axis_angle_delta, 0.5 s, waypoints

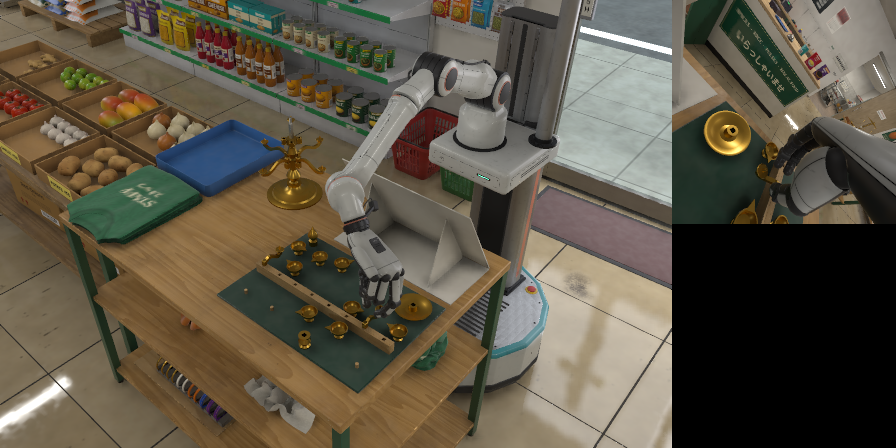R 799 210 908, 28 4 -96, -5 100 3, 22, tips 22 45 177, 34 89 178, 9 88 178, -14 57 94, -30 55 84. Base. Camera 1680 959 2041, -56 -56 -61, -70 71 -1

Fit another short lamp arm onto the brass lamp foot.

position: 0.7 0.1 -2.6; rotation: 0.39 -0.20 -0.90 0.2; gripper: 1.1; thumb: 0.0 0.6 0.0; index: 0.0 -0.8 0.0; middle: 0.0 -0.6 0.0; ring: 0.0 -0.1 0.0; little: 0.0 0.0 0.0
base: 0.0 0.0 0.0
